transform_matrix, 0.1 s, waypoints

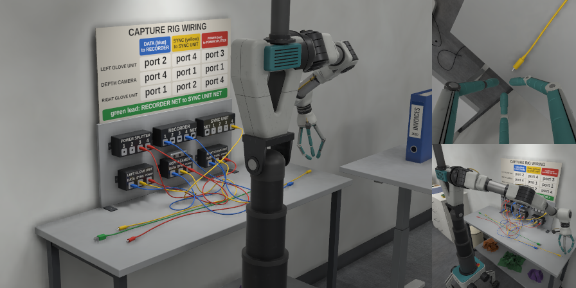R 404 -792 68, -9 -25 -96, 97 19 -14, 24, tips 0 -18 200, 16 9 199, -16 10 200. Base. Camera -1193 1428 843, 68 -69 -26, -71 -70 1
matrix: -0.212 0.973 -0.087 0.404 0.951 0.185 -0.248 -0.792 -0.225 -0.135 -0.965 0.068; gripper: 0.024; thumb: 0.000 -0.018 0.200; index: 0.016 0.009 0.199; middle: -0.016 0.010 0.200
base: 0.000 0.000 0.000

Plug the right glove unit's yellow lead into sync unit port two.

matrix: -0.199 0.976 -0.088 0.408 0.952 0.171 -0.253 -0.797 -0.232 -0.134 -0.963 0.060; index: 0.016 0.009 0.200
base: 0.000 -0.001 0.000
